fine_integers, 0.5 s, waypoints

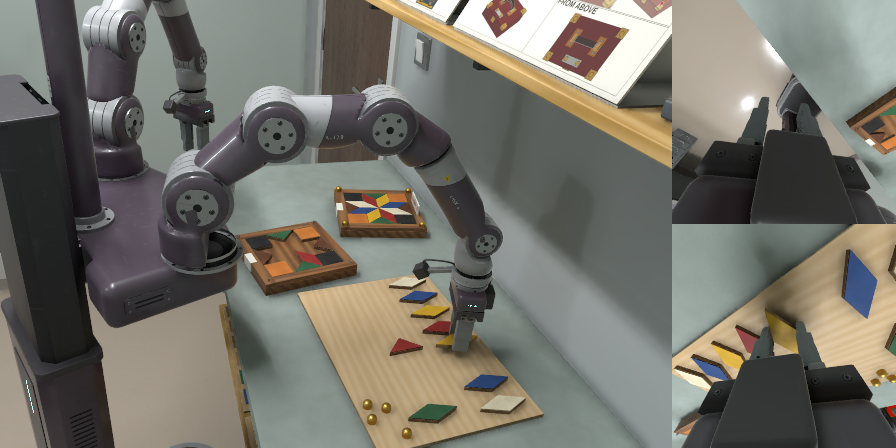R 461 -424 33, 0 0 -100, -65 -76 0, 34. L 325 369 160, 1 0 -100, 30 -95 0, 42. Base. Camera -314 -972 756, 56 67 -48, 79 -61 6
46131,-42421,3254,29453,-10854,35,3423,32543,36891,15965,31032,4727,185,4194,0,0,0

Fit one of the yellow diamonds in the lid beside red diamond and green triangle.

44117,-35508,7291,30675,-6825,-7,2916,32526,36895,15967,31028,4726,190,4194,-9,21,0
